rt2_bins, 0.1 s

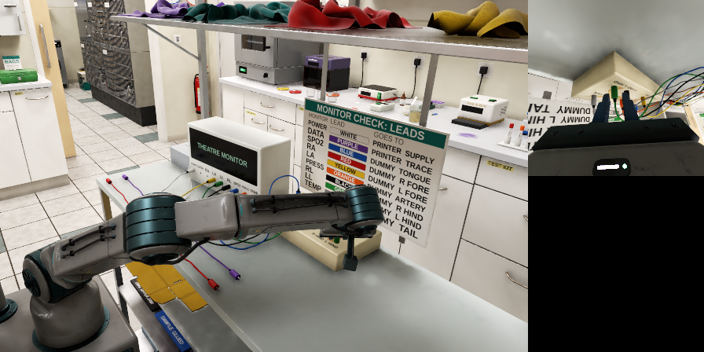R 601 -319 949, 45 56 -69, -78 62 0, 22. Base. Camera -21 -827 1437, 56 72 -40, 79 -61 1

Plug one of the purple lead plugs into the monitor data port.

0 114 128 129 117 134 133 212 128 128 128
